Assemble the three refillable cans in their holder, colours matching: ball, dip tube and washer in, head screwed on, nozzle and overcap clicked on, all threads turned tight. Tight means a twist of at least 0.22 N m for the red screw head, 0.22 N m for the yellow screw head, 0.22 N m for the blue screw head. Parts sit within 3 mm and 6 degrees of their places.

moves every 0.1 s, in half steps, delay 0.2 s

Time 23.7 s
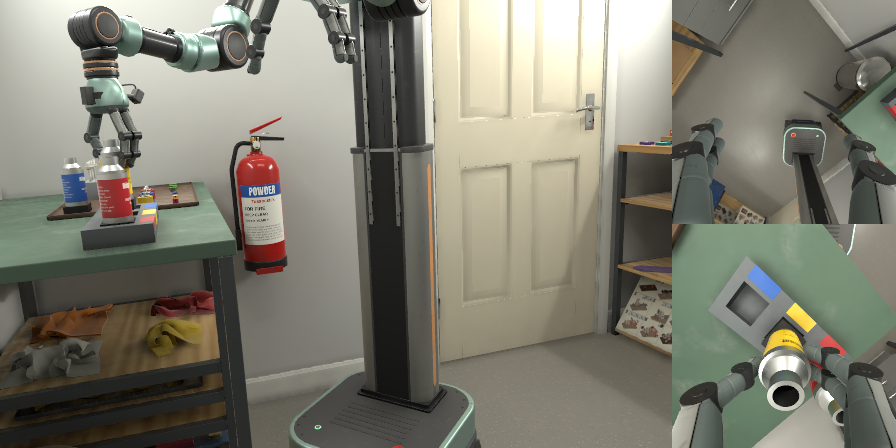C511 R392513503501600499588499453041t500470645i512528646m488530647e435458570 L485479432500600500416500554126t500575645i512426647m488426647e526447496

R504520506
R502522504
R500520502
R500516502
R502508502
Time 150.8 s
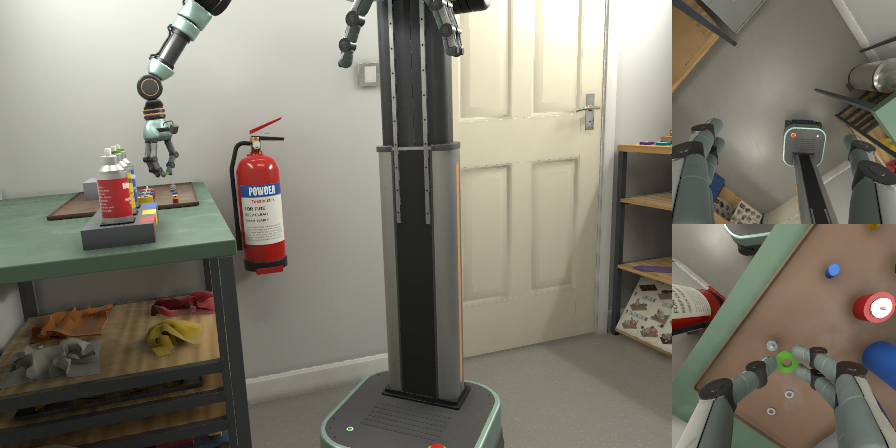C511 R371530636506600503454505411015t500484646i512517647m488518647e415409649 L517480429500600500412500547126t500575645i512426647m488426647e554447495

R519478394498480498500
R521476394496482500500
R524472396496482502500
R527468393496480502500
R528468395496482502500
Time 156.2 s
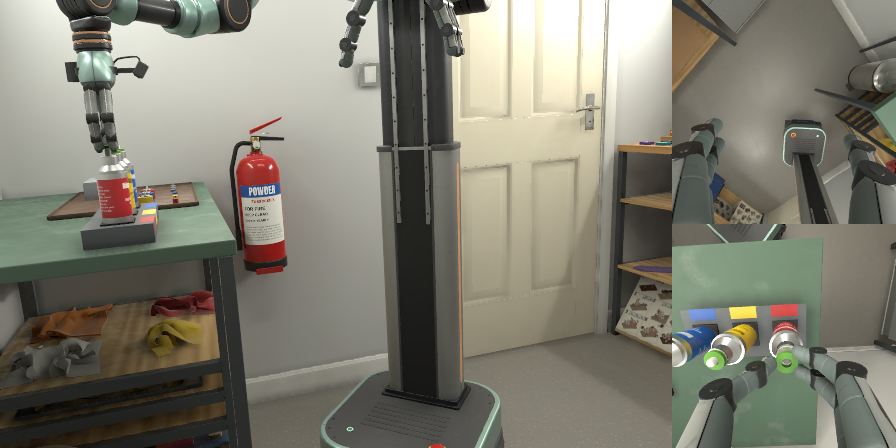C511 R398504482500600500529500404015t500484646i512516647m488517647e441441550 L518479429500600500412500547126t500575645i512426647m488426647e554447496

R502512502
R502508504
hold
R502498504
hold
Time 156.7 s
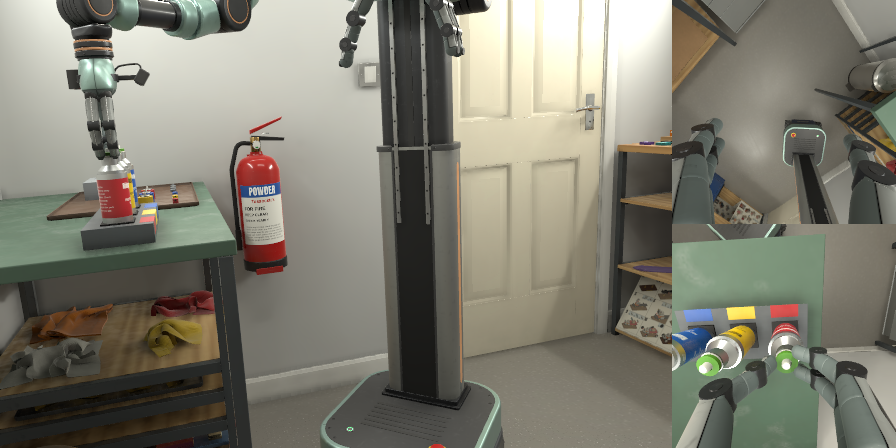C511 R398507482500600500529500404015t500484646i512516647m488517647e441441550 L518480429500600500412500547126t500575645i512426647m488426647e554447496

Rt500504499i500496499m500496499
Rt500501500i500499500m500499500
R502496502t500499500i500501500m500501500
R502494502t500498500i500502500m500502500
R502490502t500497500i500504500m500503500
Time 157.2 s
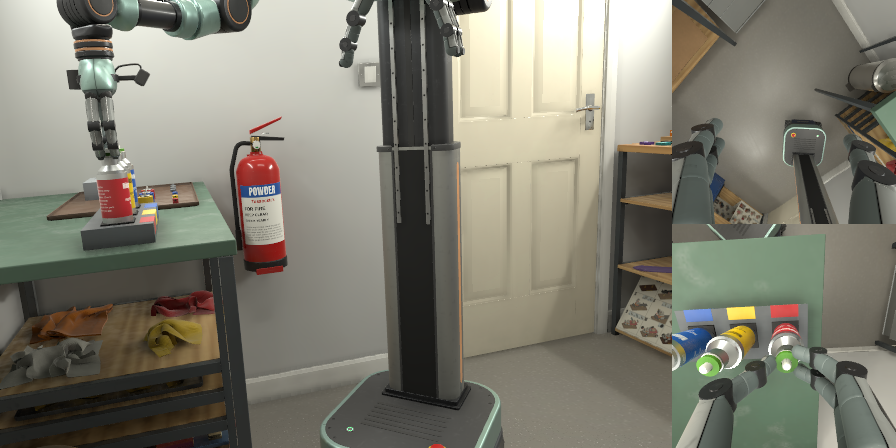C511 R398507482500600500529500404017t500483646i512517647m488518647e441440550 L518479429500600500412500547126t500575645i512426647m488426647e554447496

R502474504t500496500i500505500m500504500
R501456508t500488500i500511500m500512500
R498452526500492498500t500486499i500512499m500512499
R496456548498484498500t500489499
R490474579498482498500m500504500
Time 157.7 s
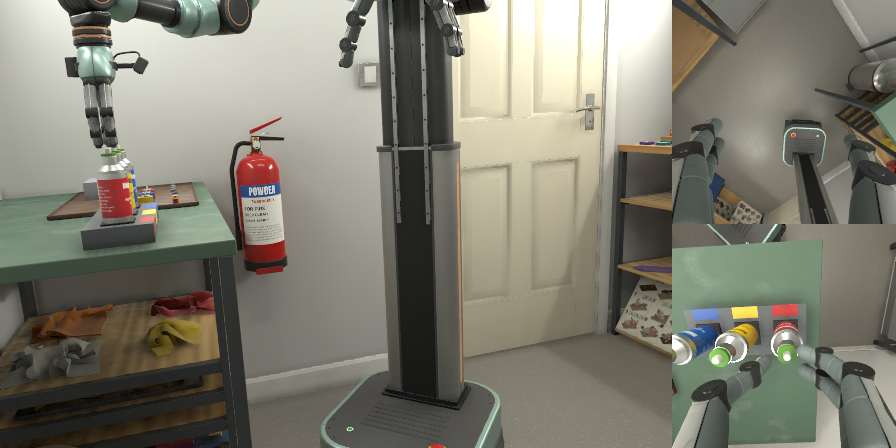C511 R398500484501600500531499405038t500472646i512527647m488528647e440443552 L518480429500600500412500547126t500575645i512426647m488426647e554447496

R488490599500482500500i500502500
R485502608500482500500
R487508605500482498500
R487512605500484498500
R486512601500484500500
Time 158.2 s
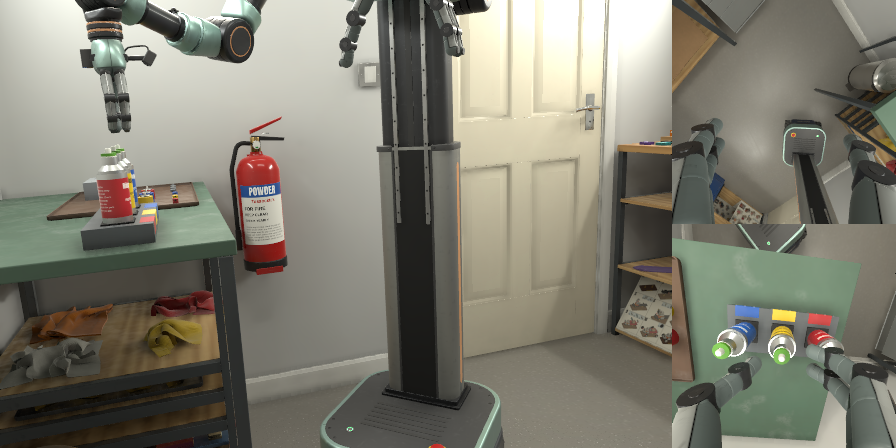C511 R395497509501600498547498412048t500467645i512532646m488532647e436455576 L518479430500600500412500547126t500575645i512426647m488426647e554447496

R485518606500484500500
R482522604500484500500
R478528602502484500500
R476530598502486500500
R474534594500488500500
